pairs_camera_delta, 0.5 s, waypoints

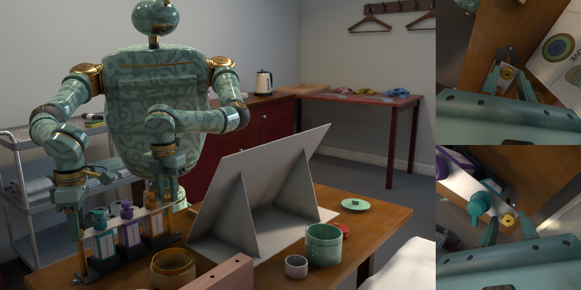R -322 199 871, 2 96 26, 13 26 -96, 40. L -138 140 1042, 5 96 27, 86 9 -50, 33. Base. Camera 534, -4 -96 -27

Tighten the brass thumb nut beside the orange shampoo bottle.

R: position x=+0 y=-1 z=+0 | L: position x=+0 y=+1 z=+1 rotation rx=-1.4 ry=-24.8 rz=-7.0 grip=-13 | base forward=+0 left=+0 turn_left=+0.0
